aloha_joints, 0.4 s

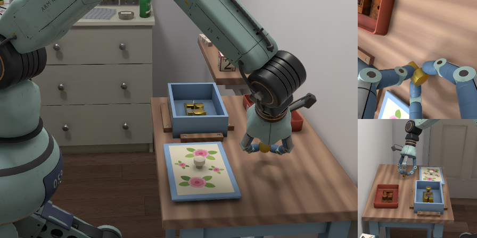R joints 22 32 87 41 65 50, 519 -71 40, 9 54 -83, -5 -83 -55, 17, tips 0 -13 142, 17 6 144, -17 6 144. Torso joints 149. Base. Camera 346 -911 541, -1 88 -47, 100 3 2
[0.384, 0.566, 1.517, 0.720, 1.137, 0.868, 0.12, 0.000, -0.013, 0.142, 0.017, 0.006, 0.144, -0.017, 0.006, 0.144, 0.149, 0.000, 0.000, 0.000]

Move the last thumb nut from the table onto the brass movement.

[0.243, 0.447, 1.602, 0.375, 0.905, 1.129, 0.01, 0.000, 0.006, 0.130, -0.016, -0.008, 0.119, 0.017, -0.008, 0.119, 0.149, 0.000, 0.000, 0.000]
